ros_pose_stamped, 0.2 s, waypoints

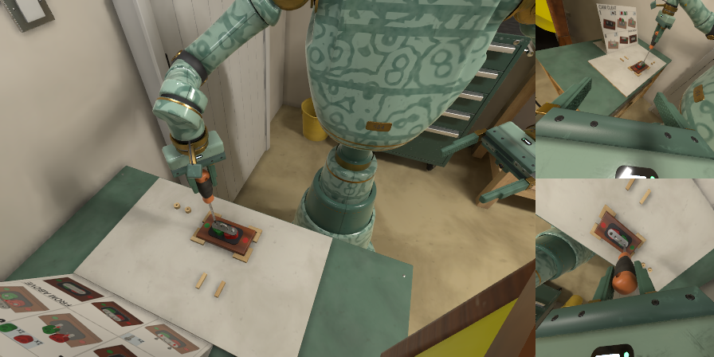R 346 -393 232, -2 0 -100, 59 -80 -1, 33. L 303 143 306, 34 -86 -39, -92 -38 5, 110. Base. Camera 725 -185 709, -65 -11 -75, -15 99 -1
right_pose: {position: {x: 0.3463, y: -0.3932, z: 0.2323}, orientation: {x: -0.950, y: -0.313, z: 0.009, w: 0.003}}
right_gripper: {position: 0.0333}
left_pose: {position: {x: 0.3026, y: 0.1433, z: 0.3059}, orientation: {x: 0.701, y: -0.452, z: 0.448, w: 0.322}}
left_gripper: {position: 0.1100}
base: {forward: 0.0000, left: 0.0000, turn_left: 0.000}

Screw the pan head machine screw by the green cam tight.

right_pose: {position: {x: 0.3455, y: -0.3929, z: 0.2268}, orientation: {x: -0.952, y: -0.305, z: 0.009, w: 0.003}}
right_gripper: {position: 0.0238}
left_pose: {position: {x: 0.3025, y: 0.1435, z: 0.3059}, orientation: {x: 0.701, y: -0.452, z: 0.448, w: 0.322}}
